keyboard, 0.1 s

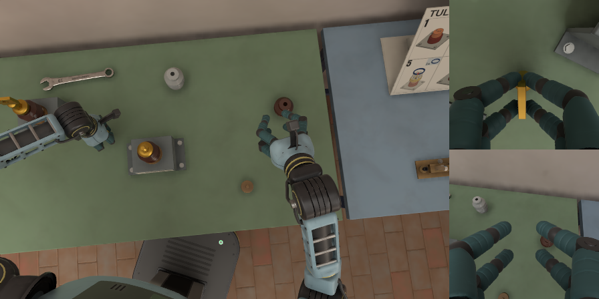R 114 780 160, -19 67 72, 97 0 26, 26, tips 19 -21 131, 19 21 131, -19 21 131, -19 -21 131. L -359 1072 186, 0 100 0, 50 0 -86, 1, tips 18 6 130, 19 -11 130, -19 -10 130, -19 7 130. Base. Camera 1127, 0 99 13, 100 0 0

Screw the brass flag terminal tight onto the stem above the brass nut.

R> x1 L> r6 x1
